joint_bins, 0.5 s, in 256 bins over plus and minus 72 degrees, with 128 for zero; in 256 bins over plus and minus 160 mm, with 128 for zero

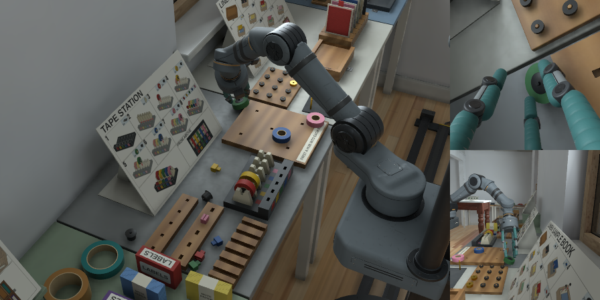R joints 33 -18 49 84 -64 46 -93, 660 -361 54, 16 -56 -81, -97 -26 -1, 49. Torso joints 668. Base. Camera -16 1084 1232, 33 -67 -67, -90 -44 -1

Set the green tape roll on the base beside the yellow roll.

154 92 121 157 70 116 195 159 128 128 128 128
